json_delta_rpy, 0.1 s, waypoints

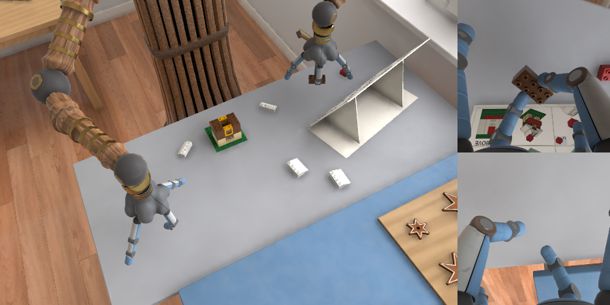R 719 -417 124, 0 0 -100, 79 61 0, 41, tips 0 -31 179, 144 0 159, 0 30 178, -146 0 158. L 402 349 89, 0 0 -100, -86 52 0, 25, tips 0 22 178, 116 0 177, 0 -23 178, -123 0 174. Base. Camera 1342 -357 1197, -56 18 -81, 42 90 -9

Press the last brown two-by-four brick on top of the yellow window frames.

{"right": {"position": {"x": -0.8, "y": 0.9, "z": 1.2}, "rotation": {"roll": 0.1, "pitch": 0.0, "yaw": 0.0}, "index": {"index_x": 2.5, "index_y": 0.0, "index_z": -1.8}, "middle": {"middle_x": 0.0, "middle_y": -0.5, "middle_z": 0.0}, "ring": {"ring_x": 0.3, "ring_y": 0.0, "ring_z": 0.3}}, "left": {"position": {"x": 4.5, "y": -57.5, "z": 6.8}, "rotation": {"roll": -0.2, "pitch": 0.1, "yaw": -7.9}, "grip": 0.06, "thumb": {"thumb_x": 0.0, "thumb_y": -17.2, "thumb_z": -9.7}, "index": {"index_x": 0.6, "index_y": 0.0, "index_z": -0.3}, "middle": {"middle_x": 0.0, "middle_y": 25.6, "middle_z": -15.2}, "ring": {"ring_x": 5.4, "ring_y": 0.0, "ring_z": 2.7}}, "base": {"forward": 0.5, "left": -0.2, "turn_left": 0.0}}
